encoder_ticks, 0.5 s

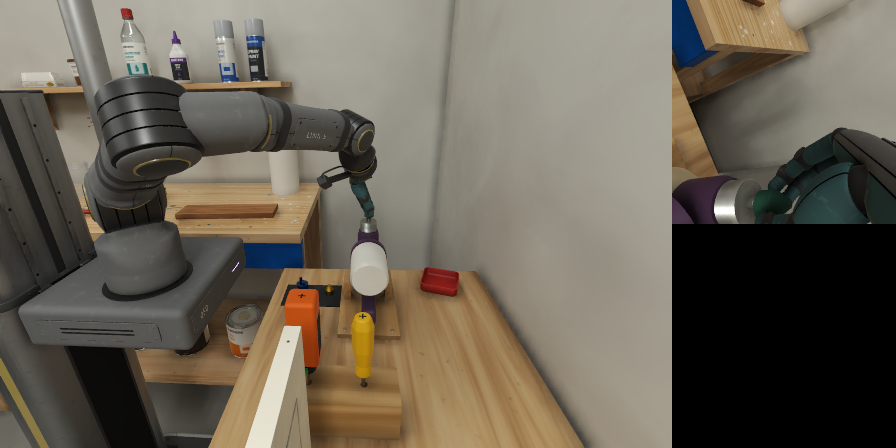R joints 51 62 89 108 -43 43 -62, 467 193 231, 34 6 -94, -18 98 -1, 16, tips 13 25 104, 18 54 105, 3 53 104. Torso joints 564. Base. Camera 452 -500 486, -8 92 -38, 100 7 -2
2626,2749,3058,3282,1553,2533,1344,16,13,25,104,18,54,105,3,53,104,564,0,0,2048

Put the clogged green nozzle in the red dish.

2542,2711,3026,3163,1566,2542,1467,1,14,28,104,17,50,104,3,53,104,565,0,0,2048
